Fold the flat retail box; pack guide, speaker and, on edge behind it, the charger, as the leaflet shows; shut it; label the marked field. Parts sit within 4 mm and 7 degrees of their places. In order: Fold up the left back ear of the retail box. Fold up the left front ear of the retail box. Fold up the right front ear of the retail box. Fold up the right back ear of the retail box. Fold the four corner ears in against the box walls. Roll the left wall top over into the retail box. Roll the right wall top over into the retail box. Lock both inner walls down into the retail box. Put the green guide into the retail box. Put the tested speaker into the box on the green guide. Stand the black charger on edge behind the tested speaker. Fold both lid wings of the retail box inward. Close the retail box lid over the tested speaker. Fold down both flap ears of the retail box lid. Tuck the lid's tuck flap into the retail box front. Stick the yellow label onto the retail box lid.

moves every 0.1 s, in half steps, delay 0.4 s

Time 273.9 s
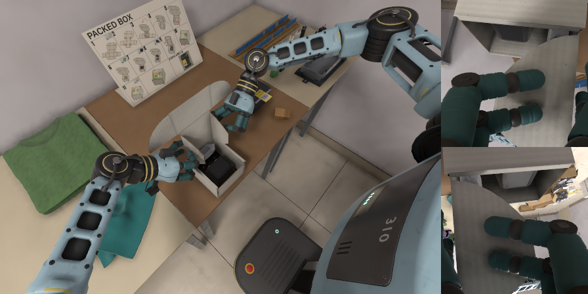C560 R501626330460561432579484440043t519424627i519484606m481482605r481425627e597571363 L480626309568561540439516578043t519575627i519516606m481519604r481575627e454571213

R514506485510494512500 L515506487514504511500m500491510
R518510484514492518500 L518512484517508514500
R518514486516488520500 L516516483521512517500m500496506
R515518487518488522500 L514518485521512517500m500501503
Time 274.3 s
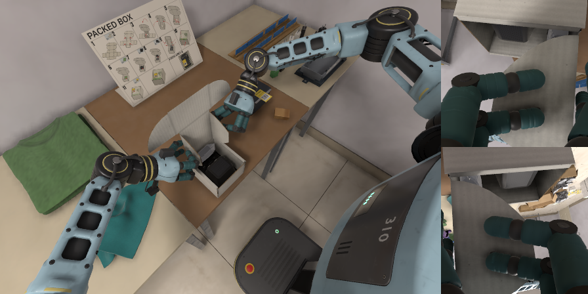C560 R501626330460561432579484440043t519424627i519484606m481481604r481424627e598571363 L480626309568561541439516578043t519575627i519516606m481517602r481575626e454571213

R513520489518486522500 L511520486520512519500m500506499
R511522488518486522500r500501501 L511522488520514519500m500507496r500499501
R510522490518486520500 L510522490520514519500m500508492
R510524490518486520500 L508522492521514517500m500507490r500497503
